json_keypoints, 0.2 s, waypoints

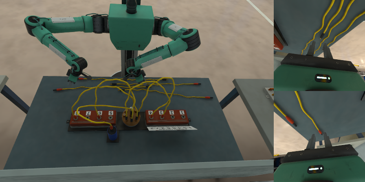R 480 -417 116, -3 -49 -87, 100 -8 1, 28. L 455 100 102, -10 49 -86, -98 -20 0, 28. Base. Camera 1135 -39 945, -58 8 -81, 4 100 7
{"right": {"points": [483.5, -358.2, 220.8, 456.0, -415.3, 116.0, 504.3, -419.3, 116.7]}, "left": {"points": [466.3, 40.8, 205.5, 430.8, 95.4, 101.9, 478.3, 104.9, 102.0]}, "base": [0.0, 0.0, 0.000]}

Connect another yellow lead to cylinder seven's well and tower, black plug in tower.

{"right": {"points": [459.1, -388.2, 178.4, 440.6, -464.9, 84.8, 488.9, -461.9, 85.3]}, "left": {"points": [443.6, 18.5, 172.5, 413.7, 91.2, 78.7, 462.0, 95.0, 78.8]}, "base": [0.0, 0.2, 0.000]}
